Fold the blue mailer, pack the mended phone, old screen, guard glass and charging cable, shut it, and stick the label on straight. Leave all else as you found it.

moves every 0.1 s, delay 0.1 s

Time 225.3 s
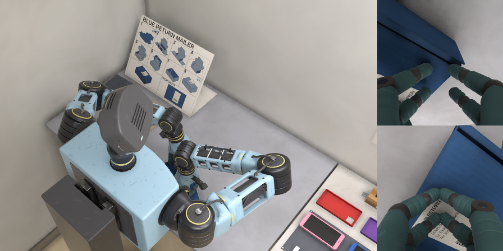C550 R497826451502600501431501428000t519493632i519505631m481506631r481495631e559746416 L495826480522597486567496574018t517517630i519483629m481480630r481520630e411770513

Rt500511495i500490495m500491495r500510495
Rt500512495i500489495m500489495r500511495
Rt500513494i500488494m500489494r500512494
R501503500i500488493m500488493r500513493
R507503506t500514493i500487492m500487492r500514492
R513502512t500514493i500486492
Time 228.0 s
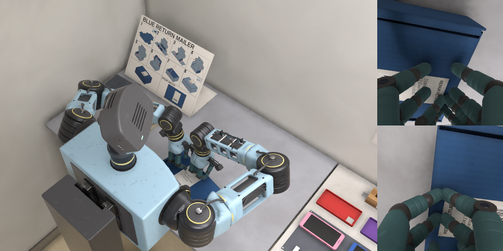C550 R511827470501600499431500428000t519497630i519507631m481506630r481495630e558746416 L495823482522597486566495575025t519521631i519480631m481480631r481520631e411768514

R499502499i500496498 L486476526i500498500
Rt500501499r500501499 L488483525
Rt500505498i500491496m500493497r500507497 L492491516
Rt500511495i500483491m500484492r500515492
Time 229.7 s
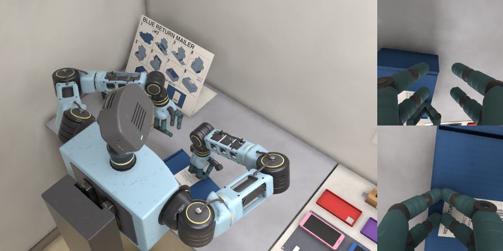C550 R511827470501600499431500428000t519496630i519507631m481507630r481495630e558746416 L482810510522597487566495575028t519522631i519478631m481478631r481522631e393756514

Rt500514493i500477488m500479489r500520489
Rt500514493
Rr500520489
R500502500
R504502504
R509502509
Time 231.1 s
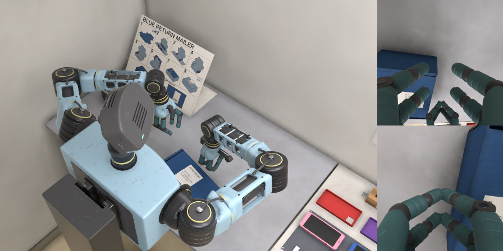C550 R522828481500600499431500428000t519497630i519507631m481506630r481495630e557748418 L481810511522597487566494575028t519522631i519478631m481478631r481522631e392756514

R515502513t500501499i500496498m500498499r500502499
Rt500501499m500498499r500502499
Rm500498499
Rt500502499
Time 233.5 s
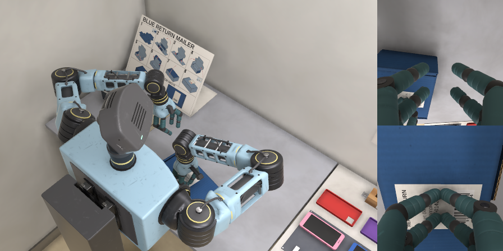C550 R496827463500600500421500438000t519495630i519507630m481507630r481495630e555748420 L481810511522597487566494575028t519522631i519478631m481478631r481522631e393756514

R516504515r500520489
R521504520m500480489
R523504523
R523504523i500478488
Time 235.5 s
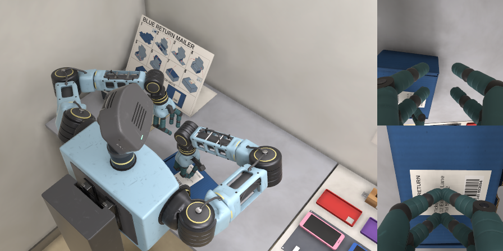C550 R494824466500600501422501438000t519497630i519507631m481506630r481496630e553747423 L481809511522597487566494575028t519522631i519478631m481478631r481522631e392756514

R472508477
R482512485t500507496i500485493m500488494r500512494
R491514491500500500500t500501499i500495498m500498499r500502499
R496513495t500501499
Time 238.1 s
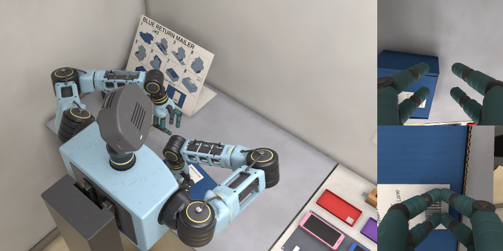C550 R489828457500600500422500438000t519496630i519506630m481506630r481495630e552749422 L481809511522597487566494575028t519522631i519478631m481478631r481522631e393756514

R508505506
R514505513
R519505519
R522505523
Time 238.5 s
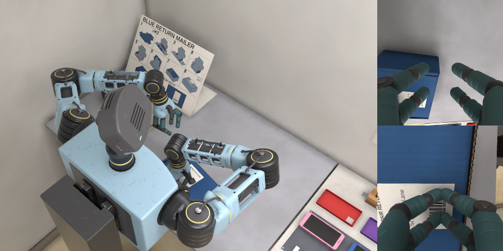C550 R491827460500600499422500438000t519497630i519507631m481506630r481496630e553749422 L481809510522597488566494575028t519522631i519478631m481478631r481522631e393756514

R523504524
R524504523
R523504523
R522504521i500476487
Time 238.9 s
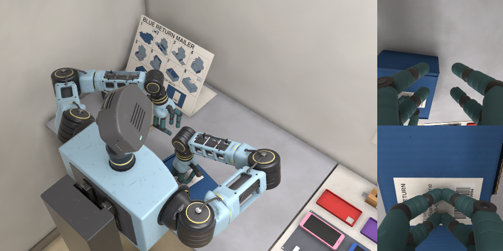C550 R498827467500600499422499438000t519497630i519507631m481506630r481496630e554749421 L481810511522597487566494575028t519522631i519478631m481478631r481522631e393756514

R517505516
Re500499500
R506505504
Ri500478489m500481490r500518490
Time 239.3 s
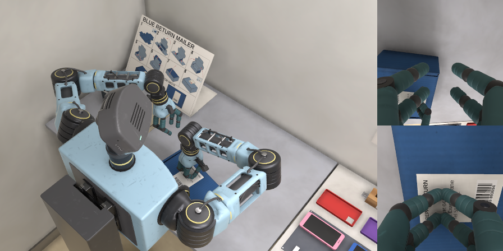C550 R501827471500600499422499438000t519497630i519508631m481506630r481496630e554748421 L481809511522597488566494575028t519522631i519478631m481478631r481522631e393756514

Rt500509496i500484493m500487494r500512494
Rt500505498i500490496m500493497r500506497
R502502500t500502499i500493497m500496498r500503498 Lt500511500i500489500m500489500r500511500
R502495500t500489501i500505500m500508500r500491501 L500498500
R503485498t500476501i500519500m500521501r500477501 L500497500i500490500
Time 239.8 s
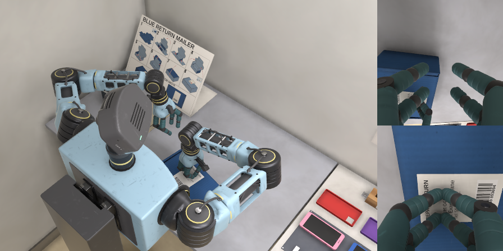C550 R501827471500600499422500438000t519497630i519509631m481507631r481494630e554748421 L481810511522597487566494575037t519527631i519474631m481474631r481526631e393756514

R505473495t500476501i500524500m500525501r500473501 L499495500
R513467484t500480500 L498494499
R525469471501500499500 L497493499
R536475460501500498500e532479458 L498493500
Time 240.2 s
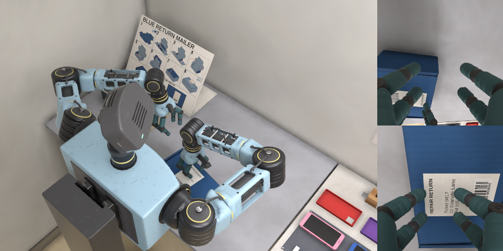C550 R504819470500600501422500438043t519470632i519530631m481530632r481470631e559743416 L481808512522597487566494575049t519533631i519467631m481467631r481533631e392755514

R544479453501500498500 L499493501
R548481450501499498500t500499500 L499494501
R549481449501499498500 L498494501
R549481448501500498500 L498494501
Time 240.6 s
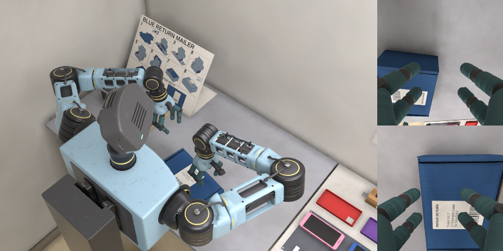C550 R518812455502600503422503437049t519467631i519533631m481533631r481467631e569737397 L480806512522597487566495575050t519533631i519467631m481467631r481533631e391754514

R549482448501500497500 L498494500
R544483452
R537486460500500498500
R525490472e499496457 L499499500
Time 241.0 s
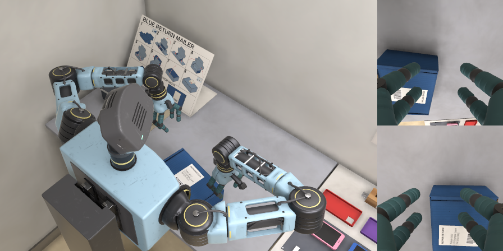C550 R533806440504600505422507437050t519467631i519533631m481533631r481467631e573735373 L480805512522597487566494575050t519533631i519467631m481467631r481533631e391754514

R514495484
R506498493499500499500
hold
hold
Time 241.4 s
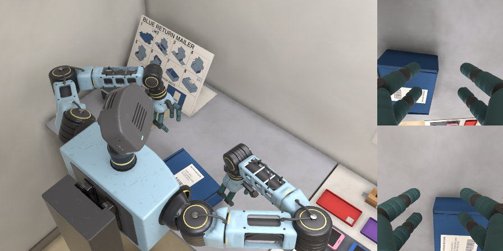C550 R538805435505600505422507437050t519467631i519533631m481533631r481467631e573735367 L480805513522597487566494575050t519533631i519467631m481467631r481533631e391754514

hold
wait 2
L499499498
L498499498
hold
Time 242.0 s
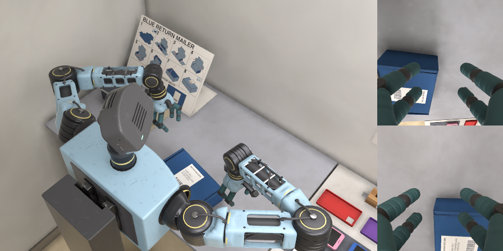C550 R538805435505600505422507437050t519467631i519533631m481533631r481467631e573735367 L480804513522597487566494575050t519533631i519467631m481467631r481533631e391754514

hold
hold
hold
hold
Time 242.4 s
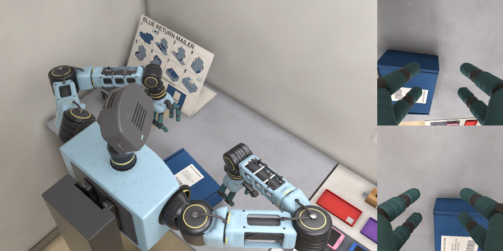C550 R538805435505600505422507437050t519467631i519533631m481533631r481467631e573735367 L479804512522597487566494575050t519533631i519467631m481467631r481533631e391754514

hold
hold
hold
hold
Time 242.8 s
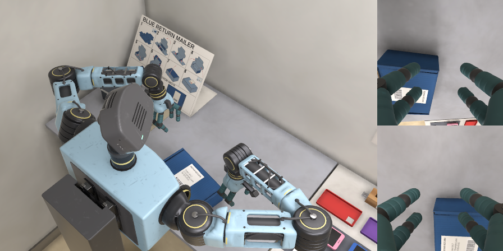C550 R538805435505600505422507437050t519467631i519533631m481533631r481467631e573735367 L479804512522597487566494575050t519533631i519467631m481467631r481533631e391754514

hold
hold
hold
hold
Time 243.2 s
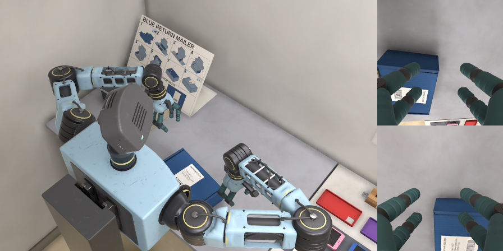C550 R538805435505600505422507437050t519467631i519533631m481533631r481467631e573735367 L479804512522597487566494575050t519533631i519467631m481467631r481533631e391754514

done
